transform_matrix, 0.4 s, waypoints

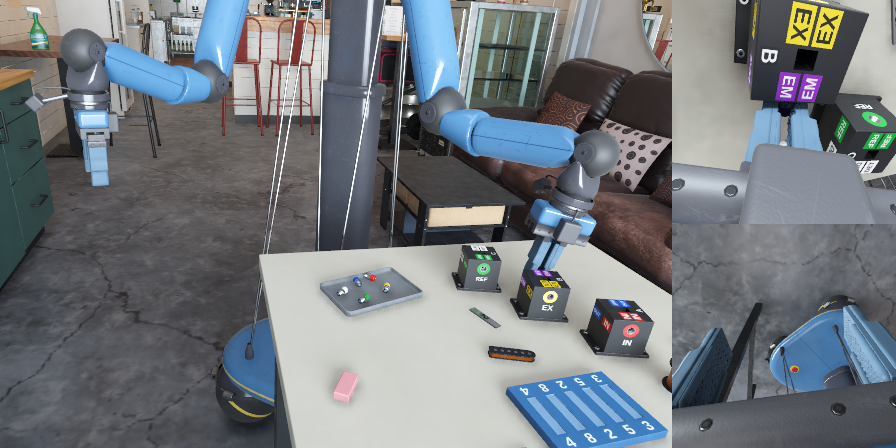R 537 -230 148, 5 1 -100, -53 -85 -4, 94. L 280 574 55, 9 -19 -98, 42 -88 21, 11. Base. Camera 1153 594 463, -83 -40 -40, -46 89 6
right matrix: 0.848 -0.527 0.051 0.537 -0.528 -0.849 0.011 -0.230 0.038 -0.036 -0.999 0.148; gripper: 0.094
left matrix: 0.904 0.418 0.089 0.280 0.427 -0.885 -0.186 0.574 0.001 0.207 -0.978 0.055; gripper: 0.011
base: 0.000 0.000 0.000

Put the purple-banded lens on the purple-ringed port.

right matrix: 0.848 -0.527 0.051 0.537 -0.528 -0.849 0.011 -0.230 0.038 -0.037 -0.999 0.148
left matrix: 0.904 0.422 0.066 0.285 0.427 -0.892 -0.152 0.576 -0.005 0.165 -0.986 0.055; gripper: 0.008
